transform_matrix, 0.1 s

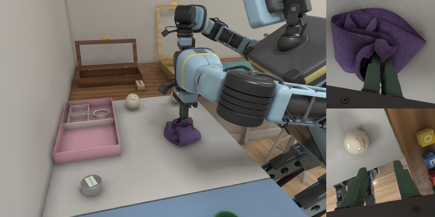R 441 -299 162, 0 0 -100, -2 -100 0, 40. L 481 9 47, 0 0 -100, 22 -98 0, 5. Base. Camera 607 741 452, -7 -90 -44, -100 7 1
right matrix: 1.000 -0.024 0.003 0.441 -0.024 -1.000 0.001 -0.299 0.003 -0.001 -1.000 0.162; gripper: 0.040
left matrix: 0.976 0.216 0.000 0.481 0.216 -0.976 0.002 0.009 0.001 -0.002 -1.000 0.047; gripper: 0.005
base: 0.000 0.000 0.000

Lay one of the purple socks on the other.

left matrix: 0.977 0.214 0.000 0.480 0.214 -0.977 0.002 0.010 0.001 -0.002 -1.000 0.047; gripper: 0.022
